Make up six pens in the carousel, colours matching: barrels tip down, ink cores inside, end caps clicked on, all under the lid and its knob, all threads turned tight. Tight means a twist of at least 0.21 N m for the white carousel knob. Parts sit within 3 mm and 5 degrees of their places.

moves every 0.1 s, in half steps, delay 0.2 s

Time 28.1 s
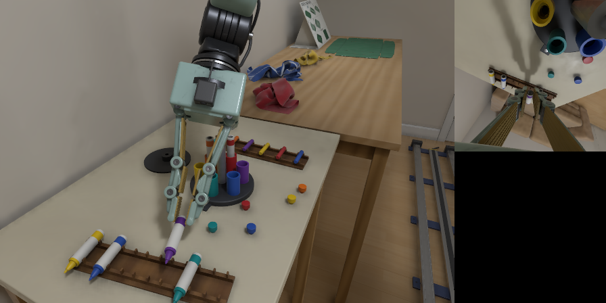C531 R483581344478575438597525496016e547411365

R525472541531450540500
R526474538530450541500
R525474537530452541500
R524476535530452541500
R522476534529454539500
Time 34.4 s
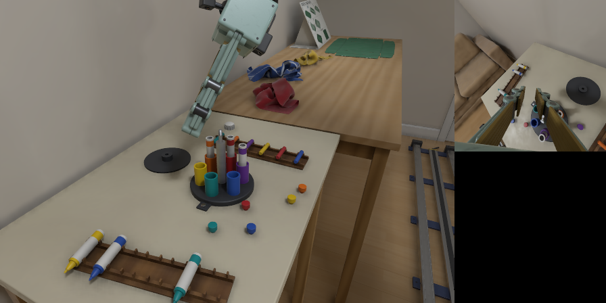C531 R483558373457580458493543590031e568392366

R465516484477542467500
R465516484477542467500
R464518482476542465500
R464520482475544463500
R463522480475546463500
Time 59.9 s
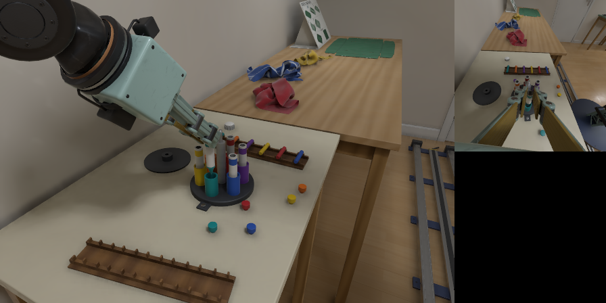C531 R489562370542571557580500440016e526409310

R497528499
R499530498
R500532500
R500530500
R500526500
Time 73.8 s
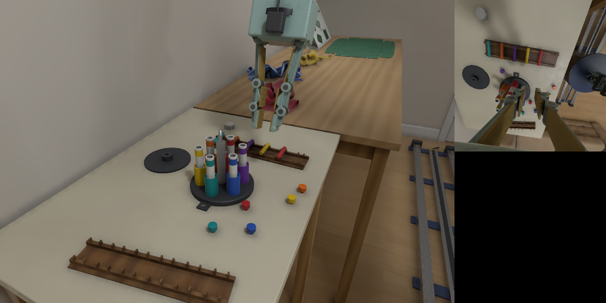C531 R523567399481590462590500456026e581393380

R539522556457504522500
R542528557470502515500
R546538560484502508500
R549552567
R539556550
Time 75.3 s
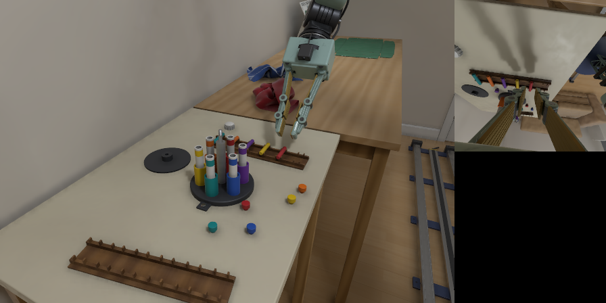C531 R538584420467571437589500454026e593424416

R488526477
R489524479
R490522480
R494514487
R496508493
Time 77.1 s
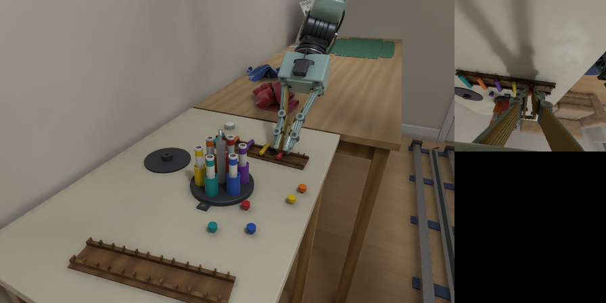C531 R535592413467571437589500454009e589428416

R493462495504494504500
R490476494509488509500
R488484490514478515500
R484482490521470521500
R481478489531462527500
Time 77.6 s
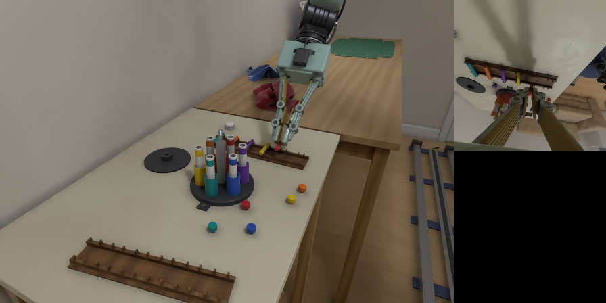C531 R533584412468573439592509462009e588421411

R478476487536456531500
R477474485538452535500
R477476485538452535500
R479478484538452535500
R479480486537454533500
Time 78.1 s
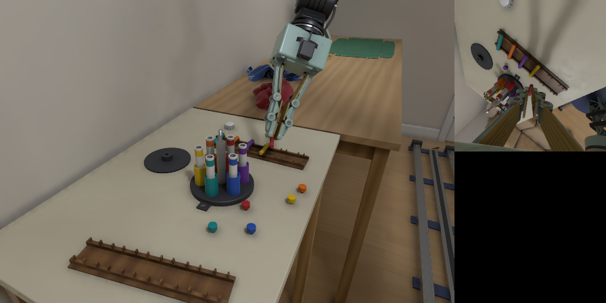C531 R527579408468580450591541507009e586408400

R480480488537454533500
R479480488537454533500
R480482488534456532500
R481484489534458532500
R481484489533458530500
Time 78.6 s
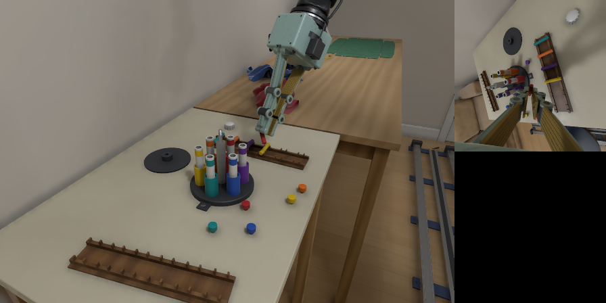C531 R522574405461584463563554556009e586398390

R482482487531458531500
R482482487531458531500
R480484488531460531500
R480484488530460529500
R480484488530458529500
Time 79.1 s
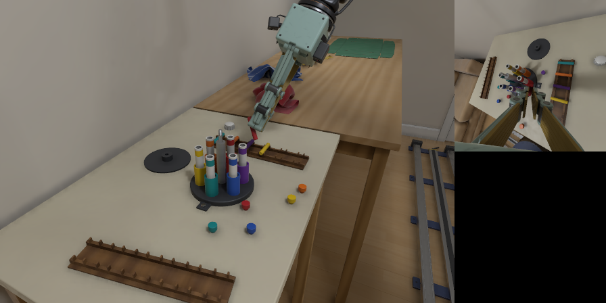C531 R517569402451582471521544587009e588393385

R478482487531458531500
R475482486532458533500
R476482483532458533500
R476484483529460530500
R477488485522468525500
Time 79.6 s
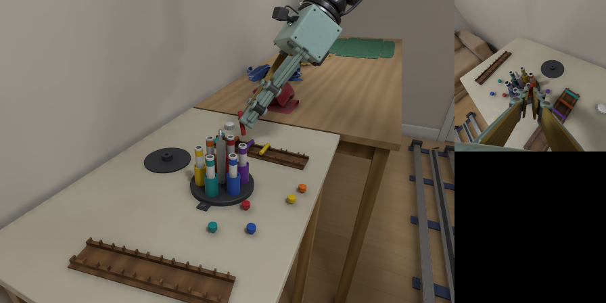C531 R511565398440575473477516596009e588392384

R477496485513480516500
R480500488506490508500
R489502492
R498500496501500502500
hold
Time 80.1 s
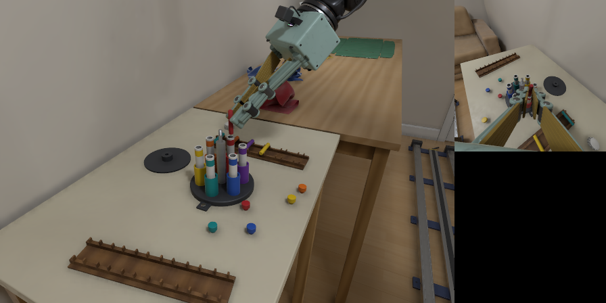C531 R506564395436571471460501592009e586393384

R500500500
R498502501
R499506503
R499510503
R500512500501500502500
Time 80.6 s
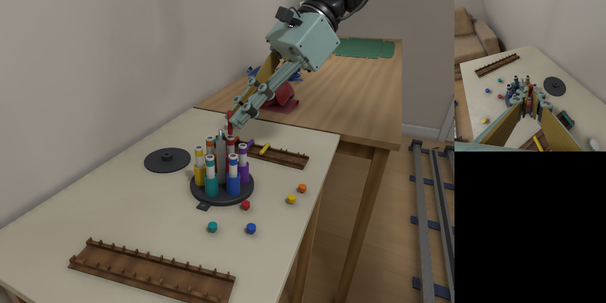C531 R506564395435571472460500592009e585394385

R500512500
R502510499
R500510500
R500510500
R500512500
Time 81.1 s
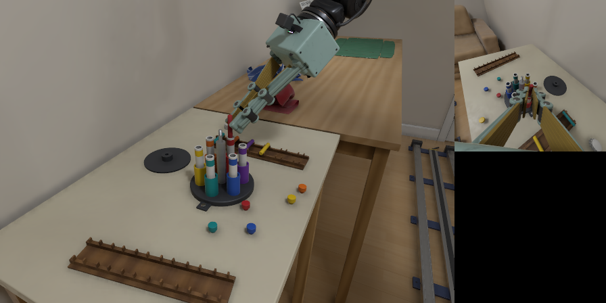C531 R506567395435570472460500592009e584396387

R500512500
R500510500
R500510500
R500508500
R500506500
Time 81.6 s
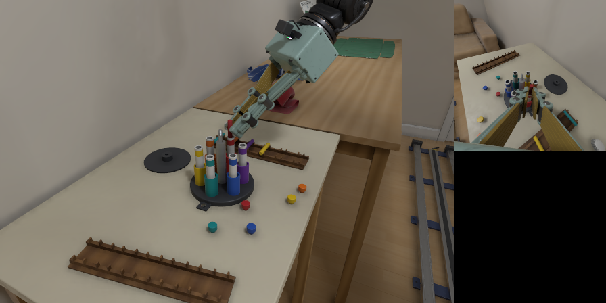C531 R506570395435570472460500592009e583398388

hold
hold
R500500500500500500513
hold
hold
hold
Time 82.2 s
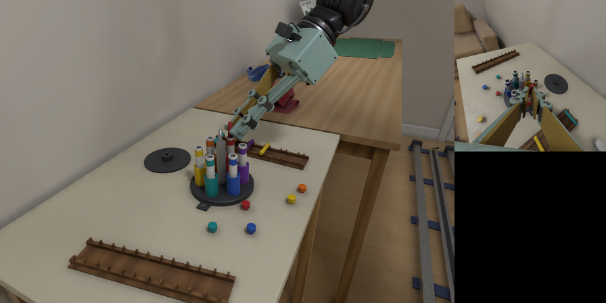C531 R506570395435570472460500592010e583399389

hold
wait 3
R507484505
R513470509499500498500
R516474514498504496500
R513492516495508494500
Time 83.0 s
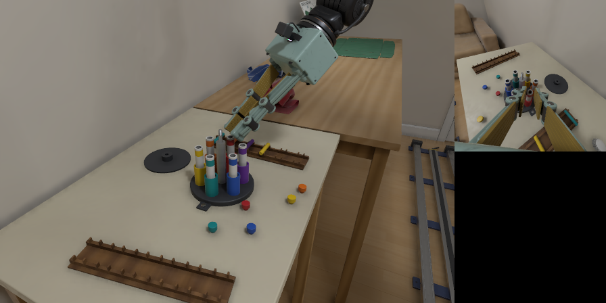C531 R507568396435570472460500592022e585397387

R512504519487516487500
R515504521479526481500
R516506523474534475500
R517508525470538472504
R516510523470540471500
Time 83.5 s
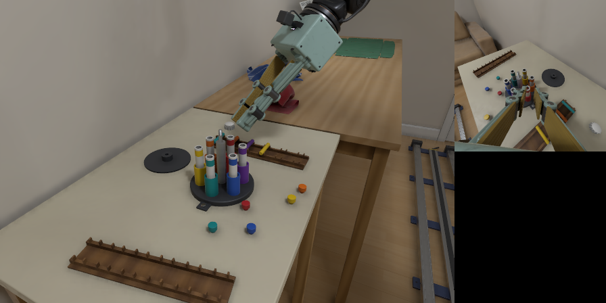C531 R511567400438574473475514596022e588394387

R515510521470538471500
R513510521470538471500
R513510521471538470500
R514510520472538471500
R513510518472540471500
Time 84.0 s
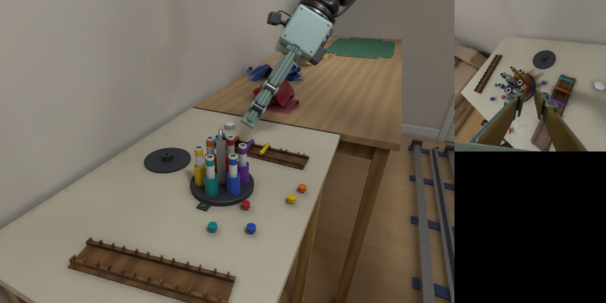C531 R515569406448581471516542589026e588395388

R514512520470540471500
R513510521469542469500
R514510520467542470500
R514512520466544468500
R515514521466544468500
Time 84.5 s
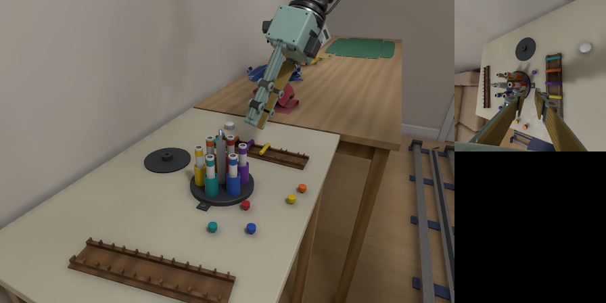C531 R518572411459584465557554562026e586400392

R515512521463546467500
R515512521462548465500
R514516524461550463500
R516518523461550463500
R517518525461550466500
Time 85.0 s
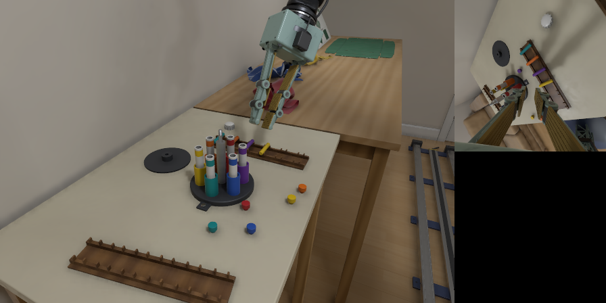C531 R522575417467582453589544514026e586410401

R518518527461550466500
R517520525464546469500
R515520521469540473500
R513522516477528480500
R509526513486518489500
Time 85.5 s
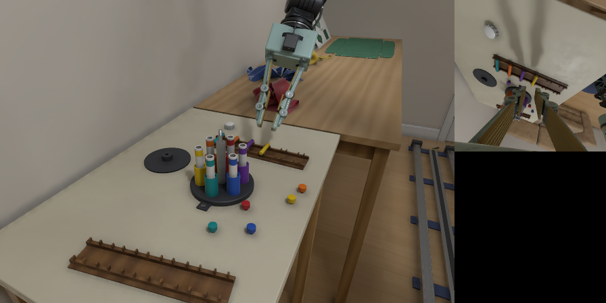C531 R527580423468574440593510464026e588423413

R506520508
hold
hold
R497500499502500499500
hold
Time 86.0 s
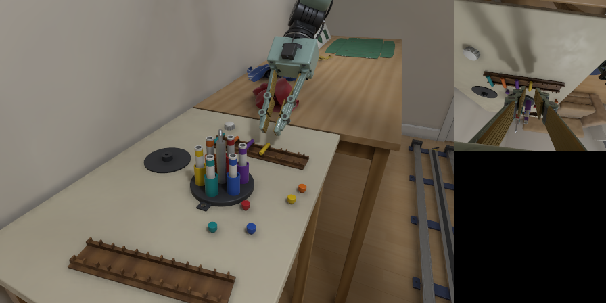C531 R529584426467570437588500453026e589429417

hold
R496508493
R492516484
R489526479
R489526479
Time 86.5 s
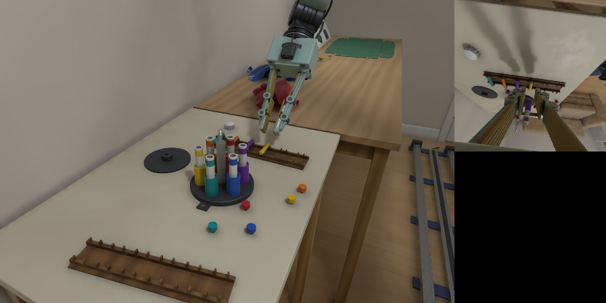C531 R528585425467571438588500453026e587429416

R489524479
R490520480
R494514487
R496508493
hold
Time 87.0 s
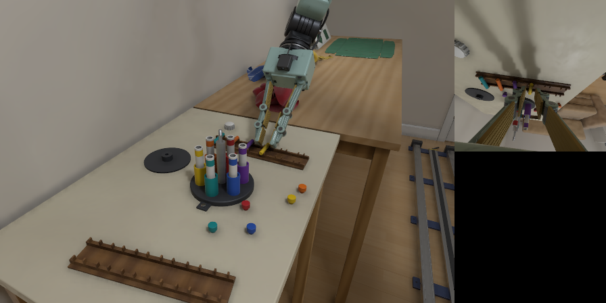C531 R525591419467571438588500453026e584432416

hold
R500500500
R500500500500500500474
hold
hold
hold
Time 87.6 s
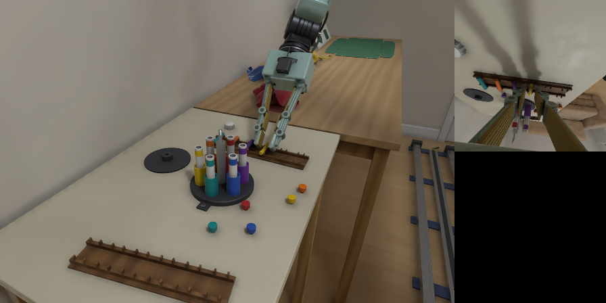C531 R525591419467571438588500453022e584432416

hold
hold
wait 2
R500476500
R499452498
R496438497508502494500
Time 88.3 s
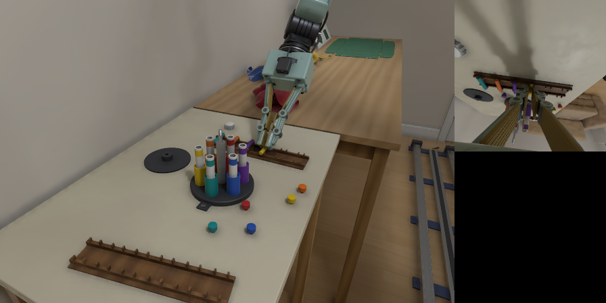C531 R525590419467571438588500453009e584431416

R492444493518502487500
R487446487527502478500
R483446484538504472500
R479448479544504467500
R474452475547504465500
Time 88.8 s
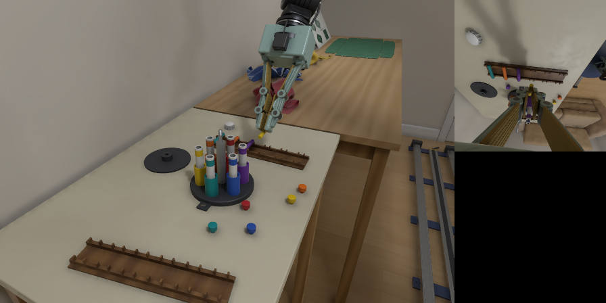C531 R523576416474584452587498450009e583409399

R470458475547504465500
R469466473545504469500
R470472475541504470500
R470478475538504472500
R470480475538504472500
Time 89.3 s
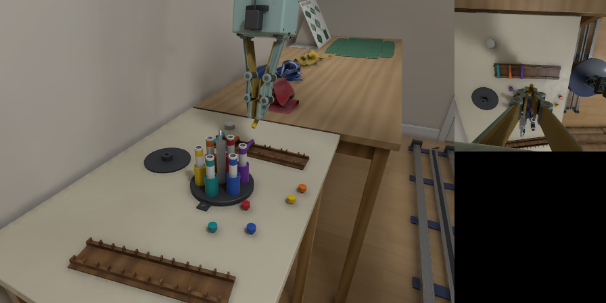C531 R516566410497599487583495444009e572390369

R469484473538504472500
R468486471540504473500
R465488471541506470500
R461486466545506469500
R456486462548506467500
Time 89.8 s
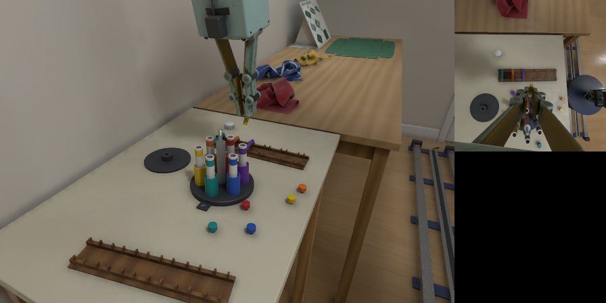C531 R508561403520596518579495439009e558390348

R451488455550504466500
R445490454550504466500
R441492449539504471500
R441496445527502482500
R436504440513500491500
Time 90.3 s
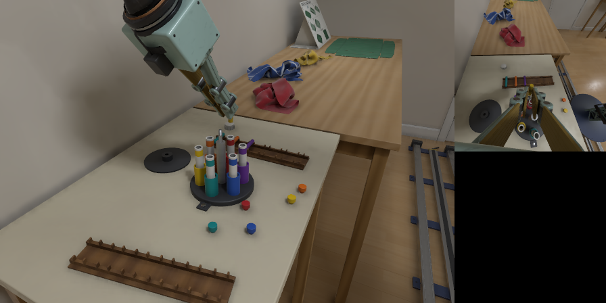C531 R496558391544575549575499434009e533405327

R432516436
R444530447
R468538467
R487532488
hold
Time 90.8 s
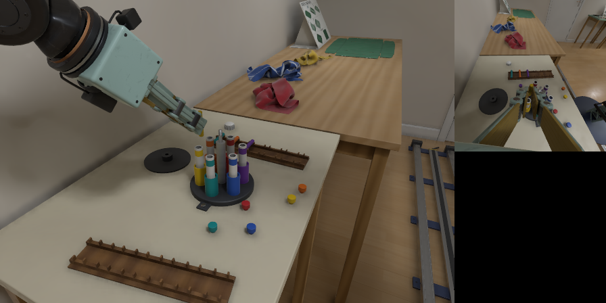C531 R482562378548570553575500434009e521418317

hold
R500500500
hold
R500504500
R499508498
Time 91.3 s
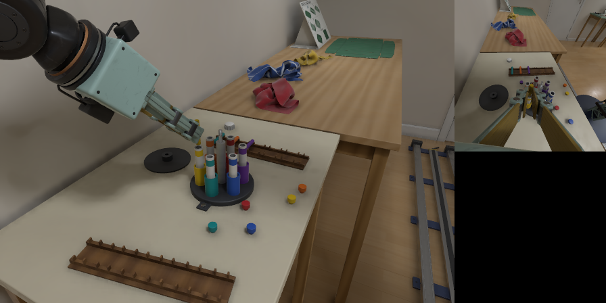C531 R481564378547571553575500434009e521418317

R499512498
R500512500
R500510500
R500510500
R500510500
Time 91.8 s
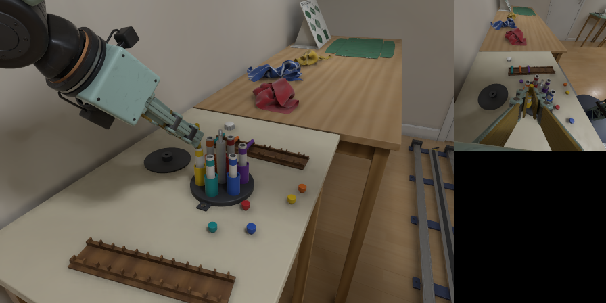C531 R481566377547570553575500434009e520420317

R500512500
R500510500
R500510500
R500510500
R500510500
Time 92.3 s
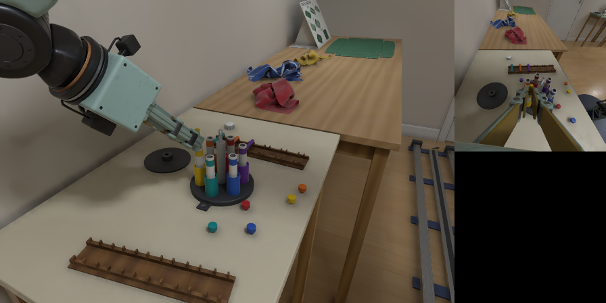C531 R481569377547570553575500434009e519422317

R500508500
hold
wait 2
R500500500500500500513
hold
hold
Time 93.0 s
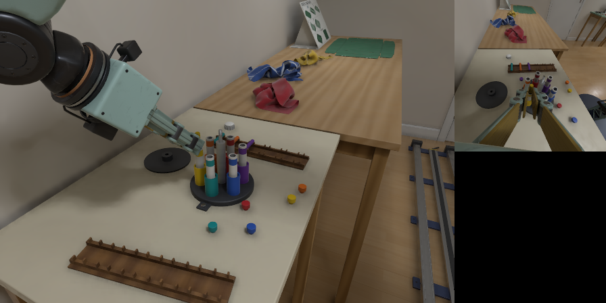C531 R481571377547571553575500434009e518423317

hold
hold
hold
hold
hold
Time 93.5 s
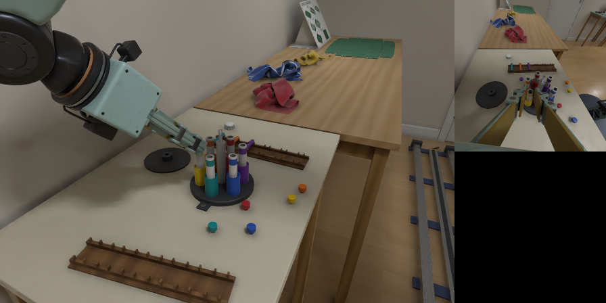C531 R481571377547570553575500434022e518423317

R496484496
R492466493498500501500
R496446497495500503500
R506438508490500507500
R519440524479498513500
R529452539471496519504
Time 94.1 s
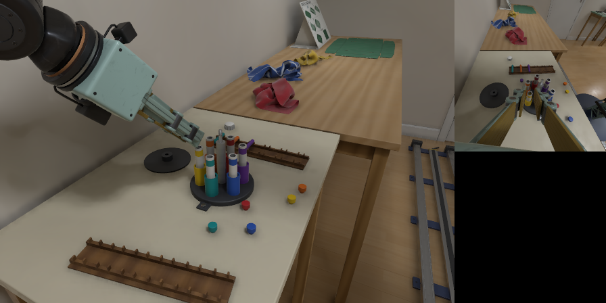C531 R481561377545573551575500434022e523415317

R538474557463496525500
R546492564458496528500
R546508564454496530500
R544518561455496531500
R539524556457496530500
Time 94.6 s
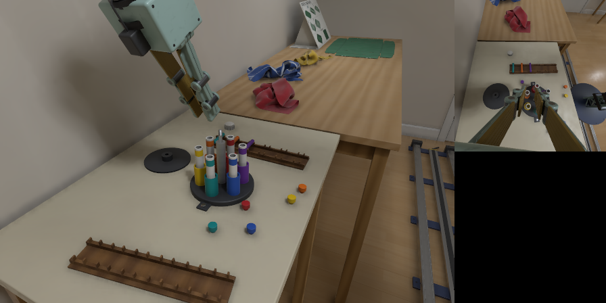C531 R490556391526593527579496438026e546395335

R539526554457496530500
R535528552459494530500
R534530550459494530500
R533532548459496530500
R535534552459496530500
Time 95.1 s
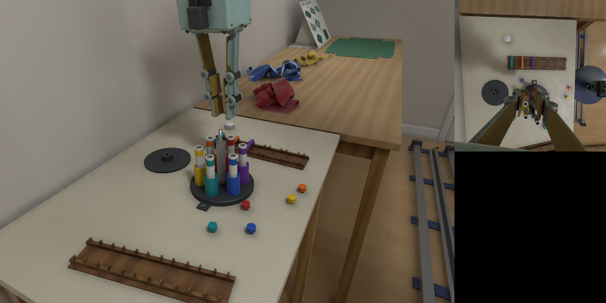C531 R500562404502600494583495444026e562392360

R537536555457496530500
R540540558454496532500
R544544561453496535500
R544546561454494534500
R542550562458496532500
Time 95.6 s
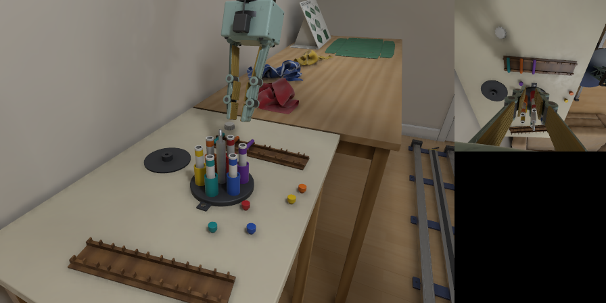C531 R509571418479588458586496450026e575408392

R539550556464498527500
R532548542477498516500
R522540527490500507500
R510522511
R504508503
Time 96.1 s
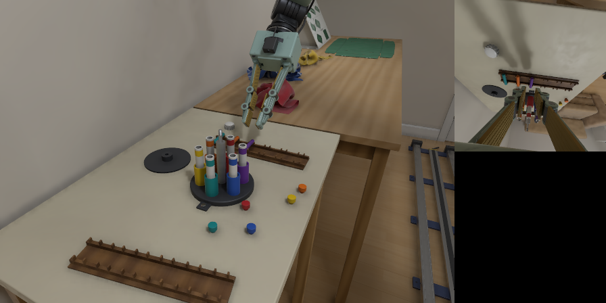C531 R518583430467571437588499453026e583433417

hold
hold
hold
R496508493
R493518486
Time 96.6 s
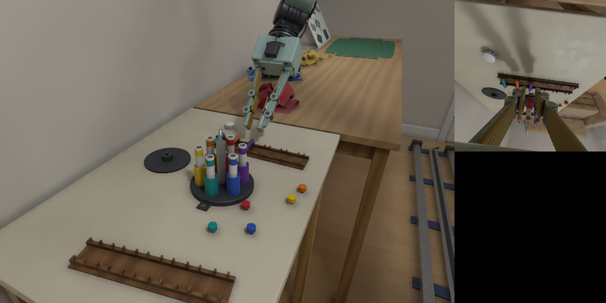C531 R518584431467571438588500453026e584434417

R489526479
R488526477
R489524479
R491520482
R494514487
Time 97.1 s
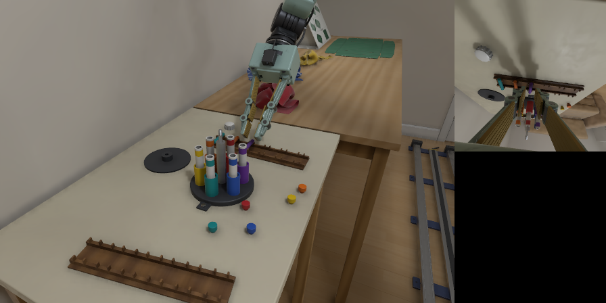C531 R516589426467571438588500453026e580436417

R496508493
R498504496
hold
R500500500500498500474
hold
